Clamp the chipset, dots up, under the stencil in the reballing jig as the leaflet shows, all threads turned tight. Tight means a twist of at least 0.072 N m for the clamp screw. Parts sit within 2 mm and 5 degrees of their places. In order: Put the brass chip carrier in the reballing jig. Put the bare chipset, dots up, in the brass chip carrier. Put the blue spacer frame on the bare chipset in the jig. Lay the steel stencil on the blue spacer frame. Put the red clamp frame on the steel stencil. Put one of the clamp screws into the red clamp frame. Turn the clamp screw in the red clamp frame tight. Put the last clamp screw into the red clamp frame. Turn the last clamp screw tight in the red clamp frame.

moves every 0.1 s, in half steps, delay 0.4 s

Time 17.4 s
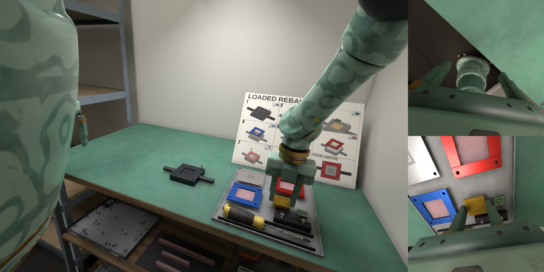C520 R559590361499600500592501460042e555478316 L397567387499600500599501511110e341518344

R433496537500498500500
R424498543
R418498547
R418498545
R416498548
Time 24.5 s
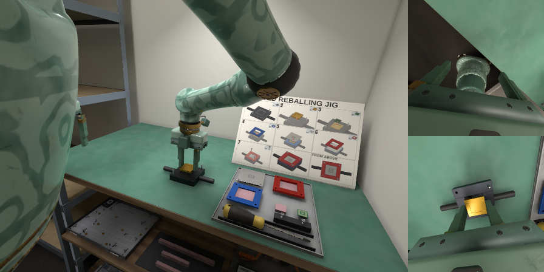C520 R492588399500600500592500460042e531506343 L397567387499600500599501511110e341518344

R500508498
R498506498
R496502498
R496502498498500504500
R498504500496500510500
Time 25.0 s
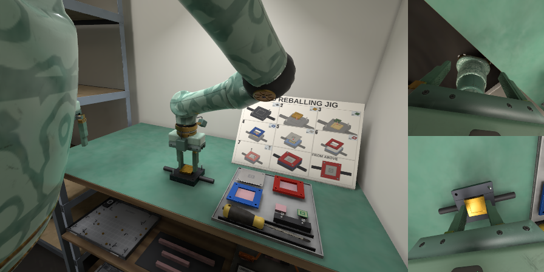C520 R492590399506600503592495460042e529508344 L397567387499600500599501511110e341518344

R500504500496500510500
R500502500
hold
R500500500500500500500
hold
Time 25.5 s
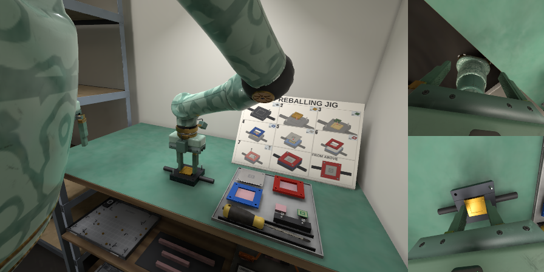C520 R492591399503600501592498461042e529508344 L397567387499600500599501511110e341518344

hold
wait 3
R500502500500500500511
hold
hold
hold
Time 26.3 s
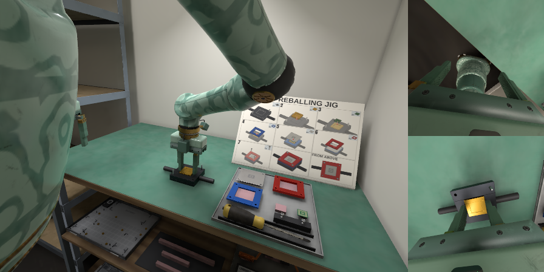C520 R492592399500600500592500461042e529508344 L397567387499600500599501511110e341518344

R500492500
R500480500
R500470500
R500466498
R508474494
R521488487
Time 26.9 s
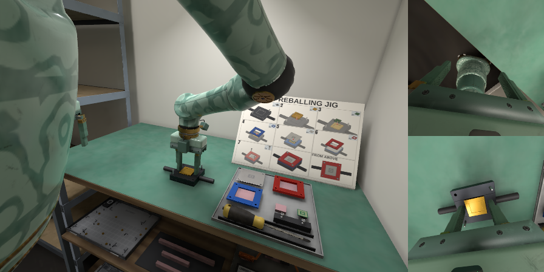C520 R492591399500600500592500461053e529508344 L397567387499600500599501511110e341518344

R539496478500498500500
R553500468
R566500461500498500500
R576500453
R584500448500498500500
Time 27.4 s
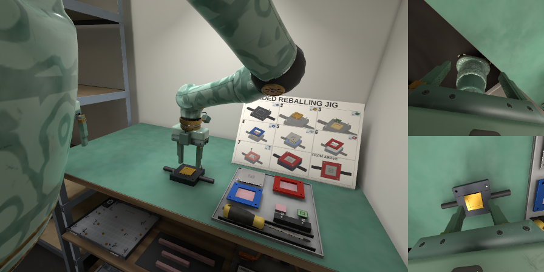C520 R494585398500600500592500460053e533504342 L397567387499600500599501511110e341518344

R586498448
R586498450498498500500
R586500450498498500500
R586500448500498500500
R586500448500498500500
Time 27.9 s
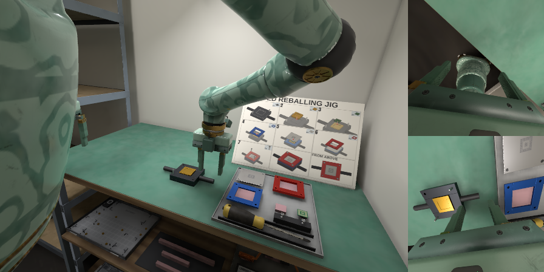C520 R513585387500600501593500462053e545496331 L397567387499600500599501511110e341518344

R584500448
R586498448500498500500
R584498450
R584500450500498500500
R580500453
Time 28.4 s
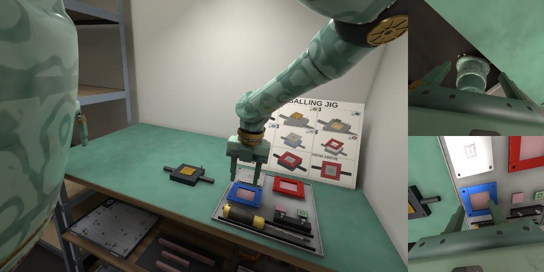C520 R537585373500600500593500464053e553483320 L397567387499600500599501511110e341518344

R570498457498498500500
R557502466
R543508472500498500500
R527506483
hold
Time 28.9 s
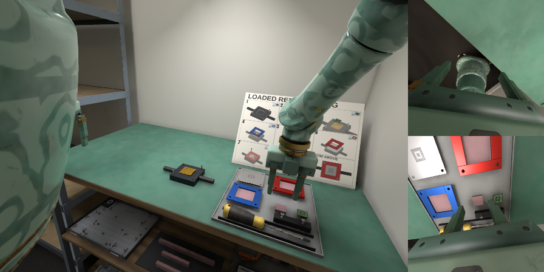C520 R560585360500600501594500465053e556473314 L397567387499600500599501511110e341518344

R502500498
hold
hold
hold
hold
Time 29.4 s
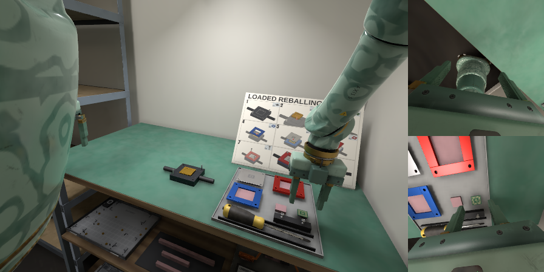C520 R571586354500600500594500467053e556472313 L397567387499600500599501511110e341518344

hold
R502504502500508500478
R504508504500514500500
R502510502500510500500
R500512500500504500500
R500520498
R500526498
R498524500
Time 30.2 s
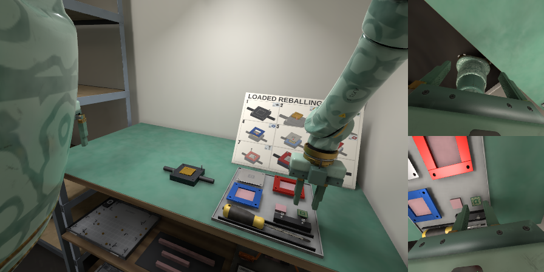C520 R571587354500600500592500462031e556474314 L397567387499600500599501511110e341518344

R500518500
hold
hold
hold
R500500500
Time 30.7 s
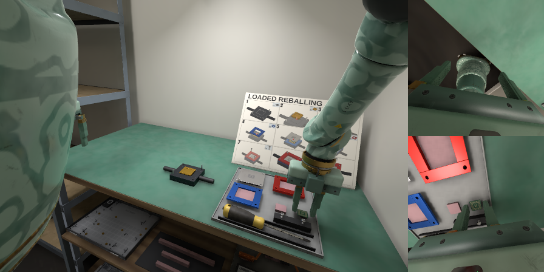C520 R571592354500600500592500460031e555479315 L397567387499600500599501511110e341518344

hold
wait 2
R500498500500500500497
hold
R500498500500500500497
hold
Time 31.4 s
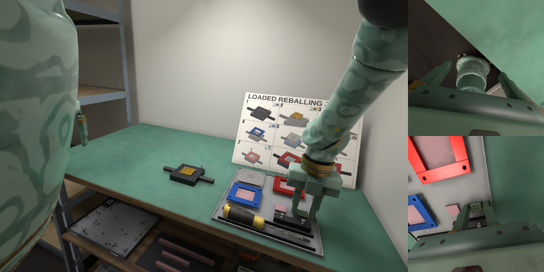C520 R571594354500600500592500460031e555480315 L397567387499600500599501511110e341518344

R500500498500500500497
hold
hold
hold
R500496500
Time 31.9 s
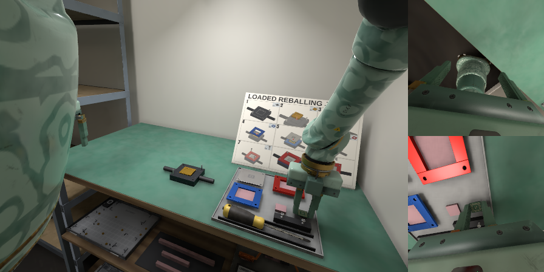C520 R571593355500600500592500460025e555480315 L397567387499600500599501511110e341518344

R500486500
R500474500
R498466500
R492466504
R478472511
R463482522
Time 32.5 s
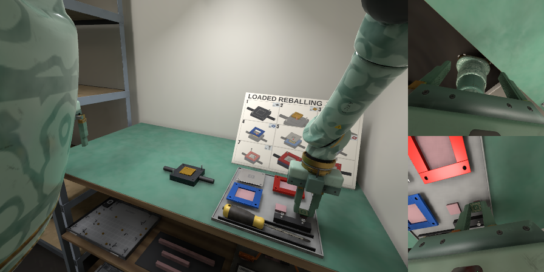C520 R571592354500600500592500460024e555479315 L397567387499600500599501511110e341518344

R447492530
R431498537
R420498545
R416500548
R414500550
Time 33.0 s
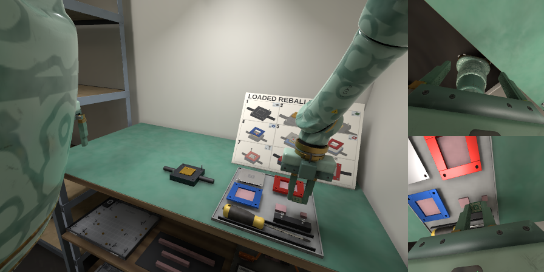C520 R565585358500600500592500460024e556473314 L397567387499600500599501511110e341518344

R414498550
R414498550
R412500548e480542537
R412500548
R414498550
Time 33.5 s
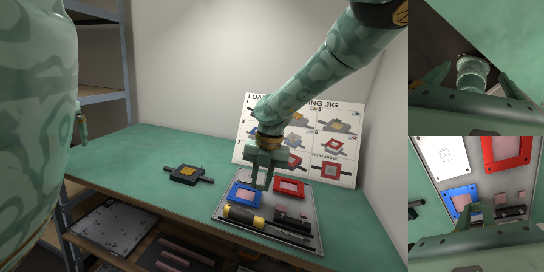C520 R545585369500600500592500460024e555480317 L397567387499600500599501511110e341518344

R414498550
R414500548
R412500548
R418500545
R428498541
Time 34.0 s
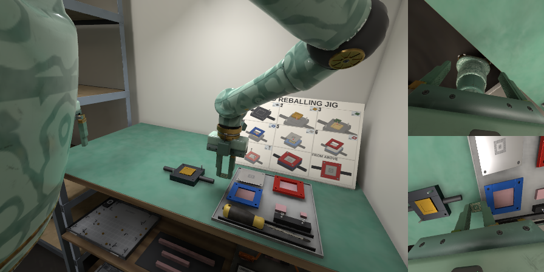C520 R521585382500600500592500460024e548492327 L397567387499600500599501511110e341518344

R441500532
R455504524502498500500
R473504515
R490502504
R498500500
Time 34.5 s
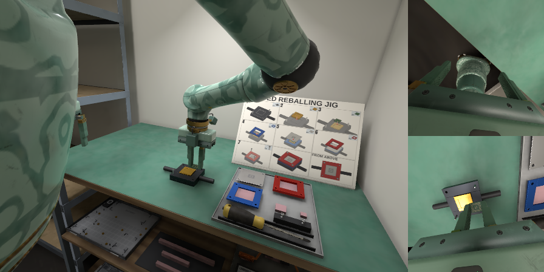C520 R497585396500600500592500460024e536503340 L397567387499600500599501511110e341518344

hold
hold
hold
hold
hold
R502504500500502498500
